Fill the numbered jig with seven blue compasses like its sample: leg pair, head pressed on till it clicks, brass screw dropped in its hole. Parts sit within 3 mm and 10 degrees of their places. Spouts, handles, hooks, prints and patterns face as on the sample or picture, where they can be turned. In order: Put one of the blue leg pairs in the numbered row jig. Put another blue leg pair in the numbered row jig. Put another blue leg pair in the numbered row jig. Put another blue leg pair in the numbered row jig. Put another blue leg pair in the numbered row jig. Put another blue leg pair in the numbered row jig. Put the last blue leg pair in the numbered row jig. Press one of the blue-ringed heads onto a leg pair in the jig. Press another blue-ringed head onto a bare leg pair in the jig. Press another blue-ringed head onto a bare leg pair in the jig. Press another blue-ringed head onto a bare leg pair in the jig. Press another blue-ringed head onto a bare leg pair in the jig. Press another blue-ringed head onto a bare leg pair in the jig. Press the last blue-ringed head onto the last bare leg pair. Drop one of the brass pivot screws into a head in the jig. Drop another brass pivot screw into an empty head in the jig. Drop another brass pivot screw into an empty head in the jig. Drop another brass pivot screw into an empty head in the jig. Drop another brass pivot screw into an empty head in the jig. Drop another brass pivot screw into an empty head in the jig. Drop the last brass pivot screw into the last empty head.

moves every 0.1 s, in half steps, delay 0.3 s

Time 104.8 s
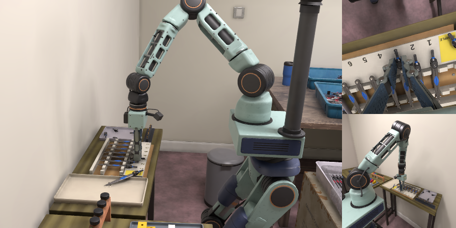C519 R473652586501600501495501400013e519515617

R488500501
R488500501
R488500501
R487500499
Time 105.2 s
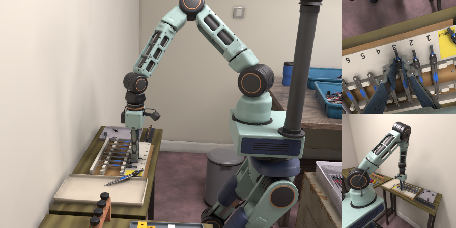C519 R471652586501600501494501400013e518516617

hold
hold
hold
R500500500500500500500
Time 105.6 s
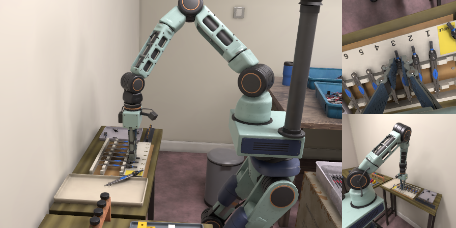C519 R469652586501600501495501400013e518517617

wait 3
R500500500500500500510
R500500500500500500505
hold
hold
R500498500
